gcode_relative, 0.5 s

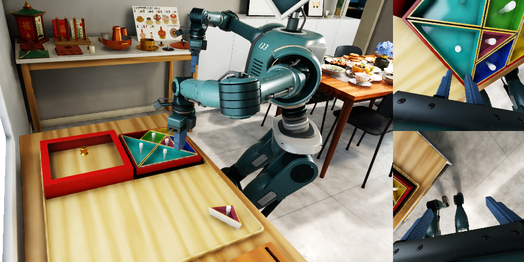R 373 -185 235, 0 0 -100, 0 -100 0, 110. L 362 249 89, 1 0 -100, -32 -95 0, 26. Base. Camera 255 1090 617, 6 -87 -49, -99 -11 8

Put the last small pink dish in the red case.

T2 G91 G1 X-83.9 Y107.4 Z0.3 A0.1 B0.6 C24.2 S26.5
